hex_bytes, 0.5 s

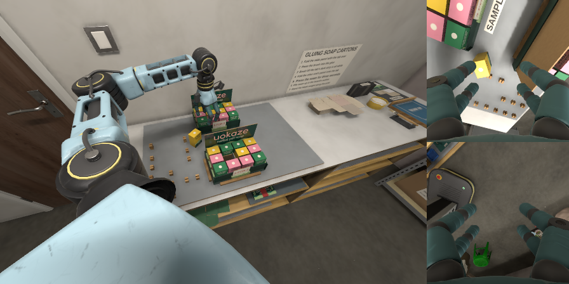R 524 376 -88, 0 100 0, 96 0 -29, 58, tips 19 -37 131, 19 37 131, -19 38 131, -19 -37 131. L -30 404 485, 0 100 0, 65 0 -76, 59, tips 19 38 131, 19 -38 131, -19 -38 131, -19 38 131. Base. Head 43 50. Camera 615, 0 77 64, 100 0 0

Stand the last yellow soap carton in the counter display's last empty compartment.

8007FB7FE8008008007AD8008008008008008008008008008008008006AB65AB857FA80D5C9762800800800800800800800800800800800800800800800800800
